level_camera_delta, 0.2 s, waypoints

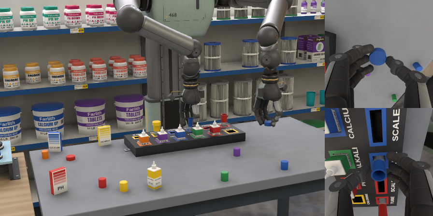R 106 539 1820, 1 100 0, -34 1 94, 35, tips 0 -26 145, 23 23 146, 0 27 147, -23 22 146. L 382 490 1647, 0 100 -1, 55 -1 -83, 29, tips 0 21 144, 23 -18 145, 0 -25 147, -23 -17 145. Base. Camera 608, -1 25 97, 100 3 0

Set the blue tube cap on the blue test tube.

R498482500500500500495t500502500i500500500m500496499r500500500 L448485532501500500485t500496499i500499500m500508498r500498501 B500500500
